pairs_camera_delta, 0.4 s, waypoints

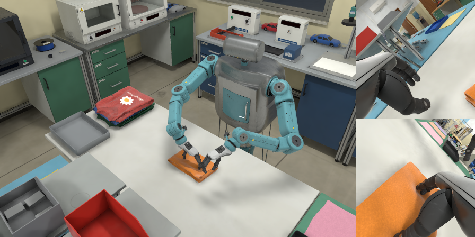R 78 241 1637, 5 79 60, 75 37 -55, 96, tips 15 -8 122, 21 107 123, 4 107 126. L 151 245 1431, -26 86 44, 83 -3 56, 41, tips 15 -19 124, 21 -74 125, 4 -75 125. Base. Camera 1204, -4 -80 -60

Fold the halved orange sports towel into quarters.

R: position x=+1 y=+2 z=+3 rotation rx=+0.5 ry=-0.5 rz=+0.0 thumb thumb_x=-1 thumb_y=+1 thumb_z=+0 index index_x=+1 index_y=+4 index_z=-2 middle middle_x=+1 middle_y=+0 middle_z=+0 | L: position x=+0 y=+0 z=+0 grip=-1 thumb thumb_x=+0 thumb_y=+0 thumb_z=+0 index index_x=+0 index_y=-1 index_z=+0 middle middle_x=+0 middle_y=+0 middle_z=+0 | base forward=-7 left=+0 turn_left=+0.0
